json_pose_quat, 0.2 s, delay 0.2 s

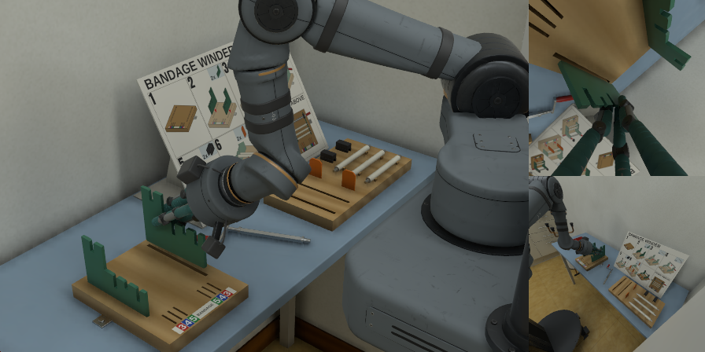R 592 21 100, 80 0 -60, 0 100 1, 11. Base. Camera -183 723 766, 54 -68 -49, -78 -62 0
{"arm": {"position": [0.592, 0.021, 0.100], "rotation": [0.448, 0.001, 0.894, 0.002], "gripper": 0.011}, "base": [0.000, 0.000, 0.000]}

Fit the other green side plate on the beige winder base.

{"arm": {"position": [0.591, 0.020, 0.097], "rotation": [0.445, 0.000, 0.895, 0.000], "gripper": 0.000}}
